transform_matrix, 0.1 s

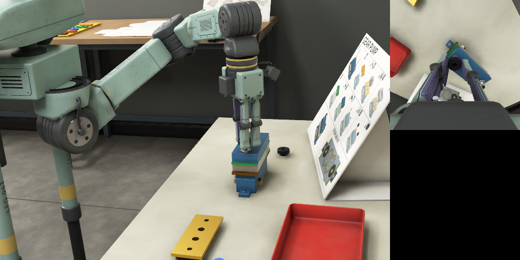R 649 7 987, 1 0 -100, -68 73 -1, 28. Base. Camera 920 -1076 1406, -31 89 -34, 95 31 -7
matrix: -0.732 -0.682 0.006 0.649 -0.682 0.732 -0.002 0.007 -0.003 -0.005 -1.000 0.987; gripper: 0.028
base: 0.000 0.000 0.000

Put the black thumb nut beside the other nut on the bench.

matrix: -0.769 -0.639 0.005 0.648 -0.639 0.769 -0.002 0.011 -0.003 -0.005 -1.000 1.002; gripper: 0.020
